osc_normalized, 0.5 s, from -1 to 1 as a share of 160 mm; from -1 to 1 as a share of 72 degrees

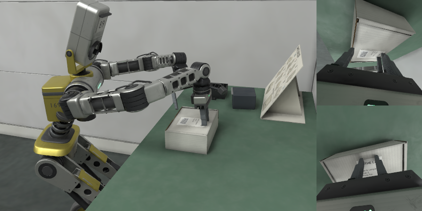R 566 -210 93, 11 -4 -99, -33 -94 0, 32. L 501 -103 122, 13 -59 -80, 95 -16 28, 85. Base. Camera 402 -1390 661, -2 92 -39, 100 0 -4

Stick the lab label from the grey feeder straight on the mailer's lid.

[0.000, 0.000, 0.000, 0.000, 0.000, 0.000, 0.42, 0.234, -0.019, -0.134, -0.066, 0.211, -0.116, -0.75, 0.000, 0.000, 0.000]
